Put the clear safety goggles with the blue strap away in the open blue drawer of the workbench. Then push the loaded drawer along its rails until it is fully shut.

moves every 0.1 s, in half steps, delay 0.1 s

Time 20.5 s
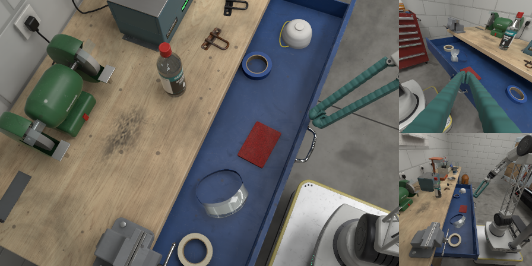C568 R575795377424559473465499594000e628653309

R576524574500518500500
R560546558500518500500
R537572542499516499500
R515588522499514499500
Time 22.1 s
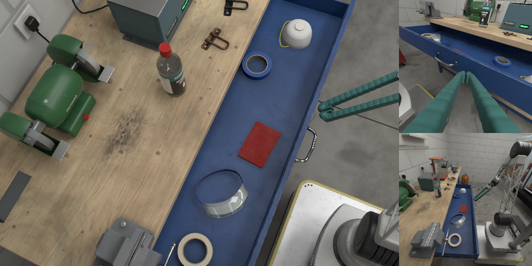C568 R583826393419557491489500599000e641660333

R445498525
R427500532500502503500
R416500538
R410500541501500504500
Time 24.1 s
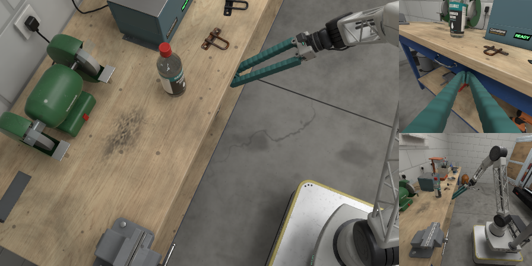C568 R504826429414551491489500599000e607670361

R487500504
hold
R490500507
R490500507500500500500
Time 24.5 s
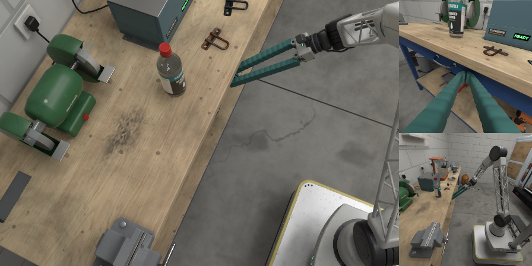C568 R503826429414550492491500600000e607670361

hold
hold
R514496494499498499540
R541490484499498499540
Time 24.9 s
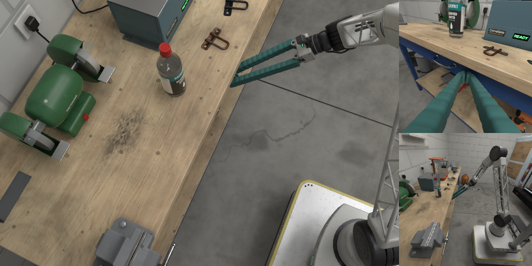C568 R504825429414550492491500600000e608670360

R566480469500498500540
R579474465500498500540
R580468463499498499540
R574468466499498499540
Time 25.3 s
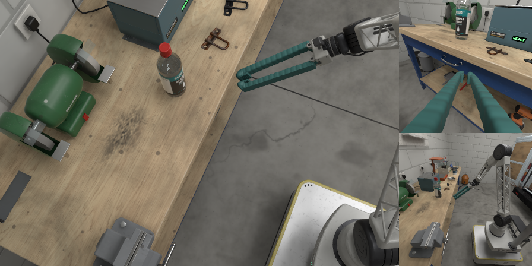C568 R519820422414550492491500600021e616666352

R560472472500498497540
R544480481499498499540
R522488488499498499540
R507498496499498499540
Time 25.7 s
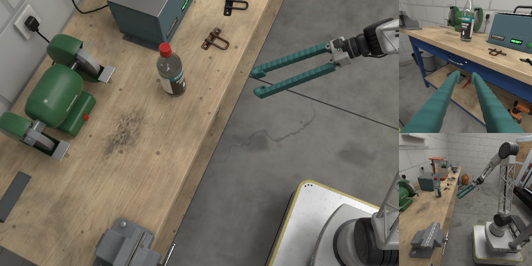C568 R529816418414550493491500600057e621663345

R499500499499498499540
R500500500500498500540
R500498500500498500540
R500500500500500500540
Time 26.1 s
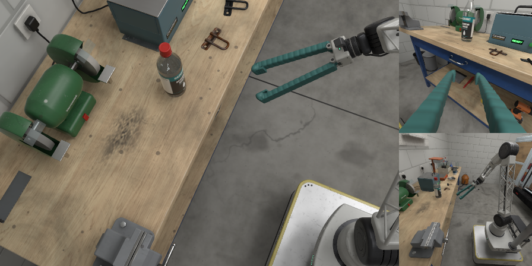C568 R529816418414550491490500600093e620663345

R500500500500500500540
R500500500500500500540
R500500500500500500540
R500500500500500500540
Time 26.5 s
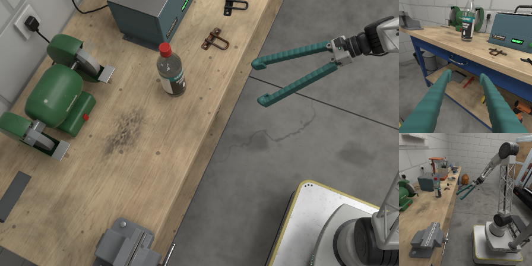C568 R529816418414550491490500600129e620663345

R500498500500500500540
R500500500500500500540
R500500500500500500540
R500500500500500500534
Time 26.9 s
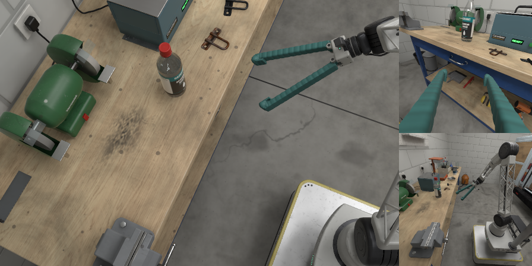C568 R529816418414550491490500600165e620663345

hold
hold
hold
hold
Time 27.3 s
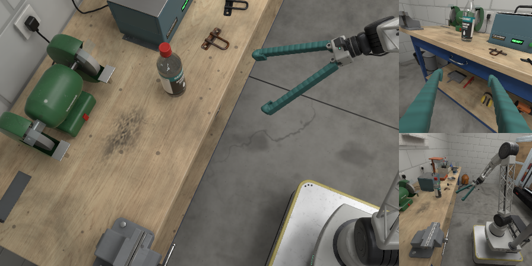C568 R529816418414550491490500600190e620663345

hold
hold
hold
hold
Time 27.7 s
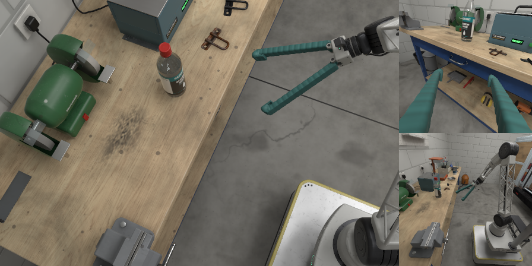C568 R529816418414550491490500600190e620663345

hold
hold
hold
hold
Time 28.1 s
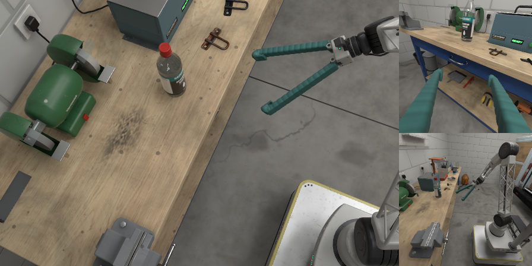C568 R529816418414550491490500600190e620663345

done
